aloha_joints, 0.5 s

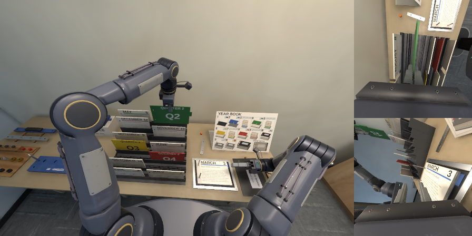R joints 40 59 -17 82 45 99 87, 374 -317 905, 3 99 -17, 33 -17 -93, 31. L joints -20 34 13 67 -28 84 -57, 528 64 1191, 11 0 -99, -99 0 -11, 2. Torso joints 578. Base. Camera 54 3 1595, 71 4 -70, 5 -100 0
[-0.343, 0.598, 0.225, 1.175, -0.485, 1.474, -0.990, 0.02, 0.698, 1.033, -0.302, 1.436, 0.781, 1.727, 1.516, 0.28, 0.578, 0.000, 0.000, 0.000]

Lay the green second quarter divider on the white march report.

[-0.438, 0.725, 0.273, 1.219, -0.313, 1.608, -0.809, 0.00, 0.682, 0.886, -0.186, 1.608, 0.795, 1.694, 1.216, 0.26, 0.578, 0.000, 0.000, 0.000]
